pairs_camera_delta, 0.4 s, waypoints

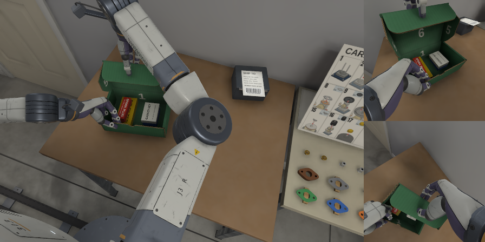R -154 -162 685, -6 80 60, 11 -59 80, 30, tips 15 22 125, 23 67 125, 6 67 125, -10 41 62, -22 40 56. L -219 6 742, 48 62 63, -29 78 -55, 0, tips 17 -36 125, 23 -52 126, 5 -49 124, -10 -43 55, -23 -41 50. Camera 1513, 1 -49 -87

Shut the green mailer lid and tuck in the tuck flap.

R: position x=+1 y=+0 z=+2 grip=-2 thumb thumb_x=+0 thumb_y=+2 thumb_z=+0 index index_x=+0 index_y=-1 index_z=+0 middle middle_x=+0 middle_y=+0 middle_z=+0 ring ring_x=+0 ring_y=+0 ring_z=+2 little little_x=+0 little_y=+0 little_z=+1 | L: position x=-3 y=-12 z=-25 rotation rx=-1.1 ry=+0.6 rz=-0.2 grip=+19 thumb thumb_x=-2 thumb_y=+6 thumb_z=-1 index index_x=+0 index_y=-12 index_z=-1 middle middle_x=+0 middle_y=-13 middle_z=+1 ring ring_x=+0 ring_y=+3 ring_z=+6 little little_x=+1 little_y=+2 little_z=+5
